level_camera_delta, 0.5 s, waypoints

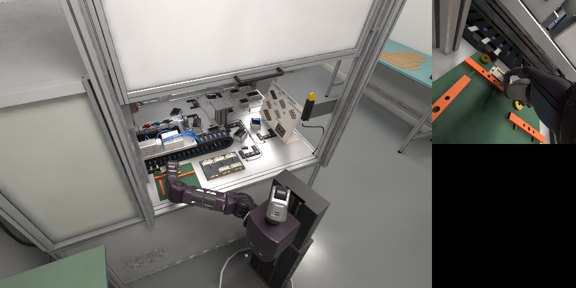R -293 1222 991, 1 100 -3, -35 3 94, 0, tips 27 65 79, 24 92 102, 5 33 54, -8 32 50, -18 32 46. Base. Camera 1252, 0 69 72, 100 0 0

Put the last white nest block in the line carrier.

R498507506500500500500t500500500i500500500m500500500r500500500l500500501 B500500500
